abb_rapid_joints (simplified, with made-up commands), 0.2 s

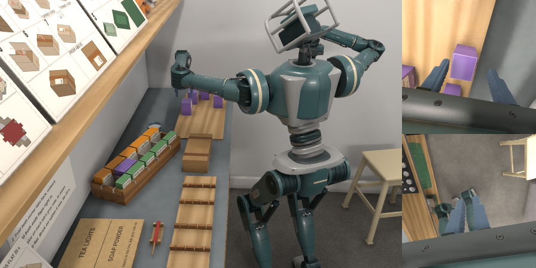R joints 100 64 -75 119 -75 109 73, 369 -274 250, 1 -1 -100, -27 -96 1, 15. L joints 92 45 -92 66 -88 90 -4, 571 340 126, 0 0 -100, 44 90 0, 66. Torso joints 333. Base. Camera -1223 850 943, 82 -27 -49, -33 -94 -3
T_ROB_R: MoveAbsJ [100.0,64.4,-75.5,118.8,-75.1,108.5,73.0], v10, fine, tool0;
T_ROB_R: g_MoveTo 14.8;
T_ROB_L: MoveAbsJ [91.9,44.6,-92.3,66.3,-88.4,89.7,-4.4], v10, fine, tool0;
T_ROB_L: g_MoveTo 66.1;
Set_torso [333.2];
Set_base [0.0,0.0,0.0];

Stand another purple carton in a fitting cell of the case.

T_ROB_R: MoveAbsJ [100.0,64.4,-75.5,118.8,-75.0,108.5,73.0], v10, fine, tool0;
T_ROB_L: MoveAbsJ [91.4,41.0,-92.2,62.3,-88.7,89.0,-4.0], v150, fine, tool0;
